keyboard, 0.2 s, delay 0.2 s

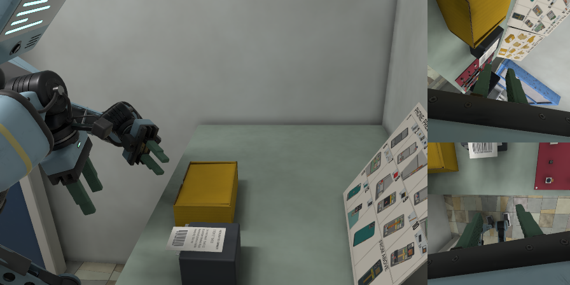R -248 367 614, 20 97 11, 6 10 -99, 58. L -154 420 831, 60 32 -74, 44 -90 -3, 26. Base. Camera 577, -3 41 91, 100 6 0

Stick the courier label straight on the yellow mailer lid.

L> a3 r5 s42 l1
